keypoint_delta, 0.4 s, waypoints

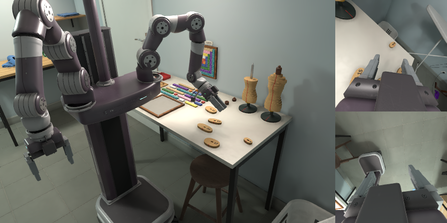R -391 509 584, 0 100 0, -74 0 -67, 94. L 244 614 1100, 59 61 -52, -40 -34 -85, 64. Base. Camera 1514, -3 49 87, 100 6 0

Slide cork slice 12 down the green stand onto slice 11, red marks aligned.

R500501499500499500500499500 L442559374453560527500502507 B500500500
